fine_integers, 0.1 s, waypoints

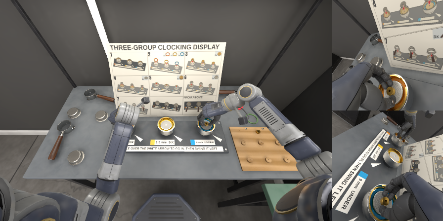R 472 -202 65, 0 -1 -100, 11 99 -1, 19, tips 15 30 124, 23 64 125, 6 63 125, -10 41 66, -22 40 59. L 472 200 65, 1 -1 -100, -69 -73 0, 20, tips 15 -29 124, 24 -64 125, 7 -65 125, -10 -40 66, -22 -39 60. Base. Head 0 53. Camera 107 -1 658, 60 0 -80, 0 -100 0
47236,-20230,6548,-1734,-31353,156,1855,1515,3025,12434,2342,6427,12523,591,6334,12527,-989,4061,6555,-2157,3950,5937,47187,19978,6529,29125,-11588,174,2030,1501,-2903,12404,2366,-6416,12500,667,-6450,12486,-985,-4039,6609,-2172,-3931,5956,0,0,0,2,9252

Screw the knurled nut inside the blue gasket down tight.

47302,-20084,6660,2390,-31323,62,1174,1513,3409,12434,2342,6035,12522,591,5848,12526,-990,4062,6547,-2149,3959,5914,47251,19950,6536,30476,-7654,30,1403,1499,-3230,12405,2366,-6028,12500,664,-6062,12486,-986,-4041,6623,-2157,-3912,5869,-33,56,2,-33,9245
